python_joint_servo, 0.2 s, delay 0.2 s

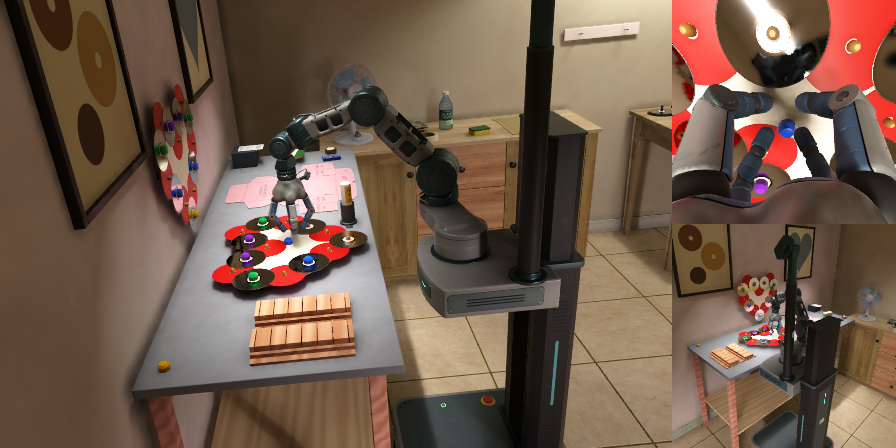R joints 82 -64 36 83 0 60 -116, 515 -304 66, 1 0 -100, -13 99 0, 42, tips 0 -30 157, 30 0 158, 0 30 158, -30 0 158. Torso joints 584. Base. Camera 390 1329 793, -1 -91 -41, -100 5 -9
arm.servo_j([1.430, -1.118, 0.637, 1.449, 0.000, 1.051, -2.017])
arm.gripper.move(0.042)
arm.move_thumb(0.000, -0.030, 0.157)
arm.move_index(0.030, 0.000, 0.158)
arm.move_middle(0.000, 0.030, 0.158)
arm.move_ring(-0.030, 0.000, 0.158)
torso.move(0.584)
base.move(0.000, 0.000, 0.000)

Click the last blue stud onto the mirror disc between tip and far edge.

arm.servo_j([1.367, -1.129, 0.640, 1.449, 0.005, 1.047, -1.872])
arm.move_index(0.031, 0.000, 0.158)
arm.move_middle(0.000, 0.031, 0.158)
